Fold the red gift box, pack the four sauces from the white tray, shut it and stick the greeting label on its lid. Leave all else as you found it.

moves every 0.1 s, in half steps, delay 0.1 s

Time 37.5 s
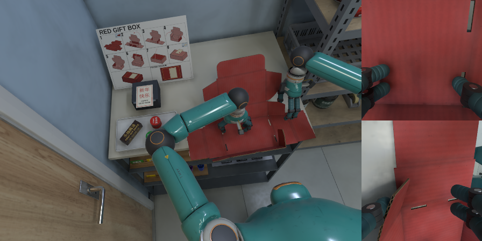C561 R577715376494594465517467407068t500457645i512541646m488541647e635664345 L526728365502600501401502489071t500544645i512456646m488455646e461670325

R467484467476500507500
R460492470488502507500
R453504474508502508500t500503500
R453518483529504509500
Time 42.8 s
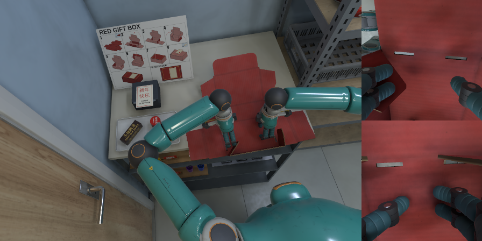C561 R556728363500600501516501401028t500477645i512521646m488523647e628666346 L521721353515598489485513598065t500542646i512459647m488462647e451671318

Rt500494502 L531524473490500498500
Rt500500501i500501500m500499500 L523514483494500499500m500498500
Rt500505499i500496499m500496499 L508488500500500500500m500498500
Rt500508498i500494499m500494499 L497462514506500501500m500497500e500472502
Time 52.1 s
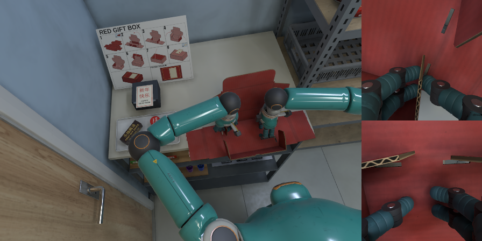C561 R556728362500600500516500401019t500482644i512517645m488519645e628666346 L516722362497599515414505449000t500507645i512492647m488492646e452659319

L505530503501480496500
L499536504
R502510500i500504501m500503501 L497540505t500487494i500513493
R500484500t500496501i500505501 L495546503t500487494i500512495
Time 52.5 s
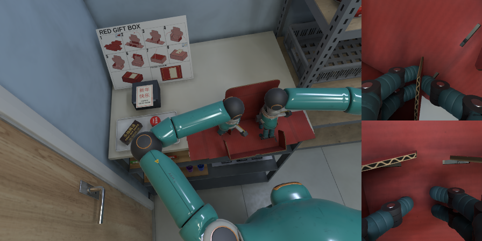C561 R556728362500600501516501401019t500482644i512517645m488518645e628666346 L518724363498598518422509438000t500505644i512491647m488491646e453662320

R501454496t500494501i500507501m500506501 L495540503
R500428484506500501500t500493501i500507501m500507501e508452500 L496530501
R502424467510500502500m500505501 L496524501e503504503
R502428455512500501500t500493500i500507500m500507500
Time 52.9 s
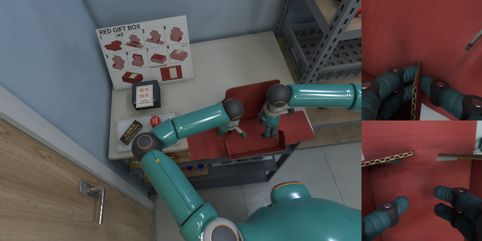C561 R556715358499600504516504401034t500474645i512525647m488525647e630658346 L518728363498598518422510438000t500505644i512491646m488491646e453663320

R503436445512500501500t500495500i500505500
R509476426508502502500
R515518413 L496524501
R513544429
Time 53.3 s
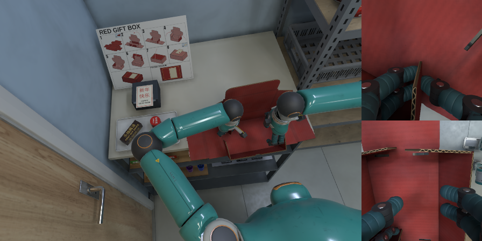C561 R557708344498599511515511402043t500469645i512529647m488530646e633653345 L518728363498598518422510438000t500505643i512491646m488491646e453662320

R507552454
R499546496
R493534531
R491512547
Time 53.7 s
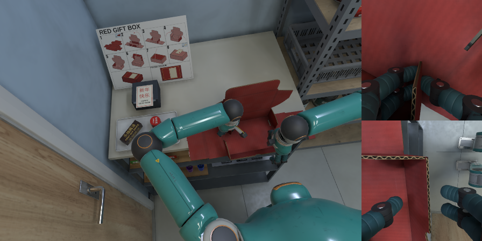C561 R558718338498599511515511402043t500469645i512529647m488530646e632659346 L518728363498598518422510438000t500505644i512491646m488491646e453662320

R493492548
R491484545
R494486535m500499500
R499482504
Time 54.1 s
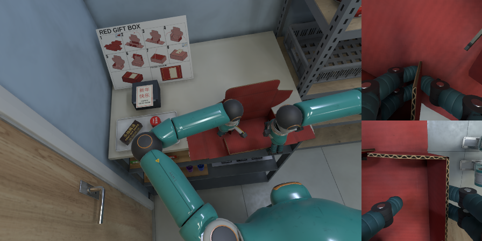C561 R556717347498599510515510402044t500469645i512530647m488531646e632658346 L518728363498598518422510438000t500505643i512491646m488491646e453662320

R504470474i500499500
R498440475506500499500e495454497
R488410491512498501500e487434493
R477398511518500502500
